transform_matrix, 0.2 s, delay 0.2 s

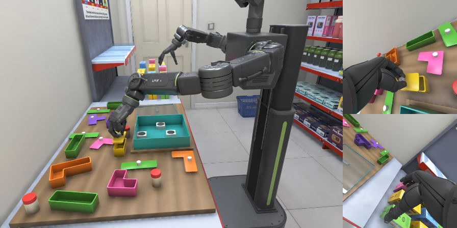R 418 -337 241, 0 0 -100, 100 0 0, 81, tips 13 -10 103, 18 89 104, 3 90 105, -11 90 102, -24 88 86. L 643 271 98, 0 0 -100, -83 -56 0, 7, tips 13 -31 105, 20 -49 105, 5 -51 105, -9 -36 47, -18 -35 43. Base. Camera 491 1006 490, -6 -91 -40, -100 7 -2
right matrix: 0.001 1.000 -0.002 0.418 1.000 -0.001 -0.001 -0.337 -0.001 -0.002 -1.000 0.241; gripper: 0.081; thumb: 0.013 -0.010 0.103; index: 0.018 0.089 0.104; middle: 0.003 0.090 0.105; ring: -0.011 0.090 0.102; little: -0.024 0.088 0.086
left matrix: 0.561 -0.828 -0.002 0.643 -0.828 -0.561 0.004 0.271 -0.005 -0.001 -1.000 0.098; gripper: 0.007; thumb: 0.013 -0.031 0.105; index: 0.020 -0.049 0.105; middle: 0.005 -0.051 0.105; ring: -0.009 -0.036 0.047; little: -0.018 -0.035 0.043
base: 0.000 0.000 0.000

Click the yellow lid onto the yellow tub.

right matrix: 0.001 1.000 -0.001 0.417 1.000 -0.001 -0.001 -0.336 -0.001 -0.001 -1.000 0.242
left matrix: 0.584 -0.812 -0.003 0.646 -0.812 -0.584 0.003 0.267 -0.004 0.001 -1.000 0.082; gripper: 0.000; thumb: 0.013 -0.046 0.100; index: 0.018 -0.042 0.103; middle: 0.004 -0.042 0.101
